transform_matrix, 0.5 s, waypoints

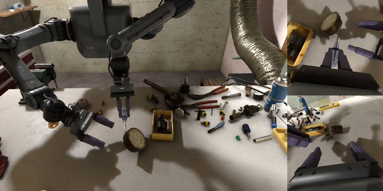R 598 91 55, 15 89 -43, 99 -17 0, 94. L 507 153 76, 52 7 -85, 13 -99 0, 22. Base. Camera 1095 251 555, -83 -2 -55, -1 100 -2
right matrix: 0.075 0.986 0.150 0.598 0.421 -0.167 0.892 0.091 0.904 -0.003 -0.427 0.055; gripper: 0.094
left matrix: 0.846 0.128 0.517 0.507 0.110 -0.992 0.067 0.153 0.521 0.000 -0.853 0.076; gripper: 0.022
base: 0.000 0.000 0.000

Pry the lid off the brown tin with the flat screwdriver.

right matrix: 0.072 0.986 0.149 0.608 0.390 -0.166 0.906 0.149 0.918 -0.007 -0.396 0.034
left matrix: 0.846 0.130 0.517 0.508 0.111 -0.992 0.067 0.154 0.521 0.000 -0.853 0.077; gripper: 0.000
